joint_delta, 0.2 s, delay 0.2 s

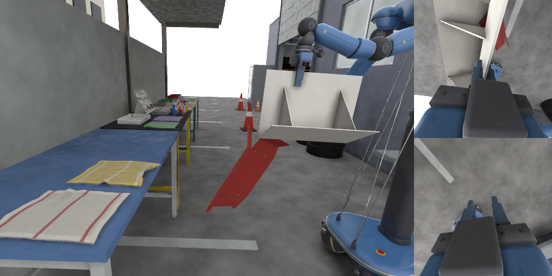R joints 45 20 89 0 -97 -17, 444 -585 1027, 14 -15 -98, -47 -88 6, 40. L joints 1 63 47 1 -107 -1, 744 224 1222, 5 -1 -100, 0 -100 1, 7. Torso joints 841. Base. Camera 1160 1199 1232, -3 -97 -26, -100 2 3

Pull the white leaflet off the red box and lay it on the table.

R501500500500500500500 L499496505495497507493 B500500500
